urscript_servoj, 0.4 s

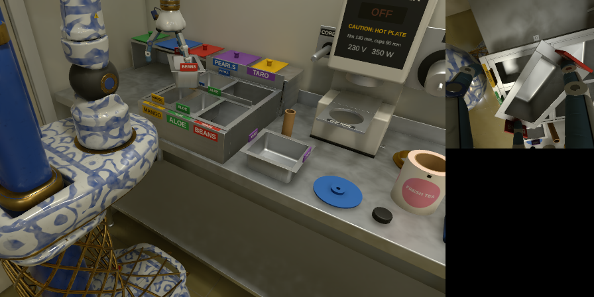R joints -1 -3 5 121 1 61 49, 384 41 1101, 2 1 -100, 73 -69 0, 142, tips 0 -76 146, 72 39 148, -78 41 144. Torso joints 576. Base. Camera -368 -646 1425, 70 44 -56, 56 -83 5
servoj([-0.0203, -0.0474, 0.0938, 2.1144, 0.0188, 1.0577, 0.8613])
rq_move(0)
set_thumb([0.000, -0.076, 0.146])
set_index([0.072, 0.039, 0.148])
set_middle([-0.078, 0.041, 0.144])
set_torso([0.576])
set_base([0.000, 0.000, 0.0000])

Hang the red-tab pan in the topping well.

servoj([0.1359, -0.0317, -0.0557, 2.1020, 0.0028, 1.0617, 1.0294])
set_thumb([0.000, -0.075, 0.146])
set_index([0.097, 0.043, 0.133])
set_middle([-0.103, 0.046, 0.126])
set_base([0.000, 0.000, -0.0002])
